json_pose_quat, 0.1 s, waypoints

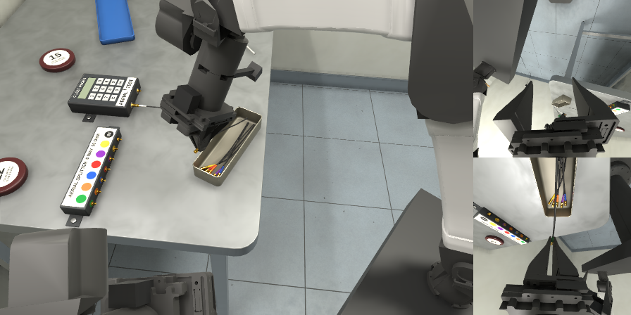R 483 -213 105, 6 48 -87, -100 1 -6, 5. L 272 23 119, -1 -54 -84, 74 56 -37, 75. Camera 201 34 559, 39 -46 -80, -76 -65 1
{"right": {"position": [0.483, -0.213, 0.105], "rotation": [0.198, -0.687, 0.682, 0.153], "gripper": 0.005}, "left": {"position": [0.272, 0.023, 0.119], "rotation": [0.109, 0.393, 0.876, -0.257], "gripper": 0.075}}

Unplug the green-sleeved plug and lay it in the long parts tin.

{"right": {"position": [0.480, -0.220, 0.104], "rotation": [0.199, -0.698, 0.670, 0.156], "gripper": 0.000}}
